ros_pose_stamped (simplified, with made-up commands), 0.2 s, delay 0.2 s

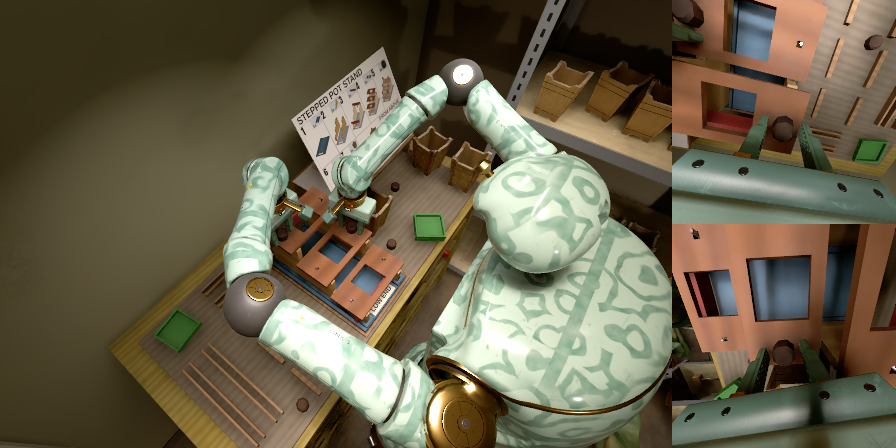R 464 -71 950, 0 0 -100, 98 17 0, 43. L 571 79 1001, 0 0 -100, 0 100 0, 43. Base. Camera 148 371 1739, 37 -44 -82, -79 -61 -3
right_pose: {position: {x: 0.4640, y: -0.0706, z: 0.9500}, orientation: {x: -0.643, y: -0.766, z: 0.000, w: 0.000}}
right_gripper: {position: 0.0426}
left_pose: {position: {x: 0.5715, y: 0.0789, z: 1.0013}, orientation: {x: 0.000, y: -1.000, z: 0.000, w: 0.001}}
left_gripper: {position: 0.0429}
base: {forward: 0.0000, left: 0.0000, turn_left: 0.000}

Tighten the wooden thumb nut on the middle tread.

right_pose: {position: {x: 0.4638, y: -0.0714, z: 0.9500}, orientation: {x: -0.593, y: -0.805, z: 0.000, w: 0.000}}
left_pose: {position: {x: 0.5724, y: 0.0788, z: 1.0013}, orientation: {x: 0.000, y: -1.000, z: 0.000, w: 0.001}}
left_gripper: {position: 0.0209}
base: {forward: -0.0001, left: -0.0001, turn_left: 0.000}
